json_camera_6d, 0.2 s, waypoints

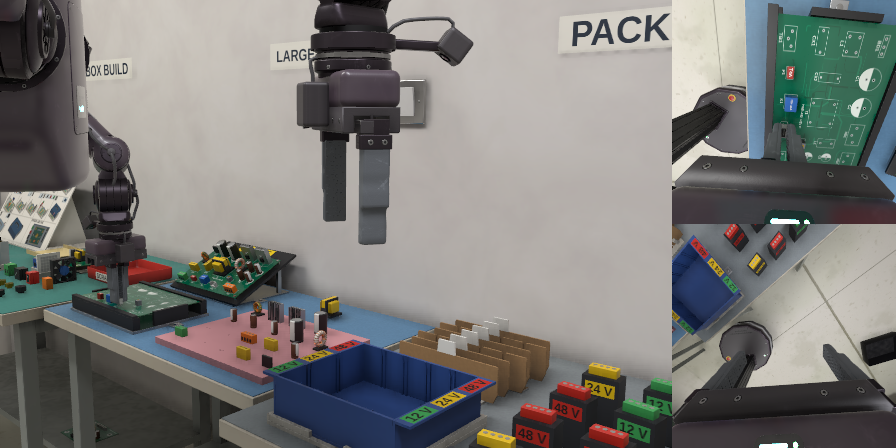R 13 -6 601, 0 99 16, 24 15 -96, 110. L -442 146 1428, 0 99 16, 69 -12 72, 7. Base. Camera 409, 0 -99 -16
{"right": {"position": [0.013, -0.006, 0.601], "rotation": [0.970, -0.034, 0.242, 0.245, 0.154, -0.957], "gripper": 0.110}, "left": {"position": [-0.442, 0.146, 1.428], "rotation": [-0.726, -0.107, 0.679, 0.688, -0.116, 0.717], "gripper": 0.007}, "base": [0.000, 0.000, 0.000]}

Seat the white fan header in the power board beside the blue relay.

{"right": {"position": [0.013, -0.007, 0.602], "rotation": [0.970, -0.035, 0.242, 0.244, 0.153, -0.958], "gripper": 0.110}, "left": {"position": [-0.442, 0.148, 1.428], "rotation": [-0.718, -0.109, 0.688, 0.696, -0.112, 0.709], "gripper": 0.000}, "base": [0.000, 0.000, 0.000]}
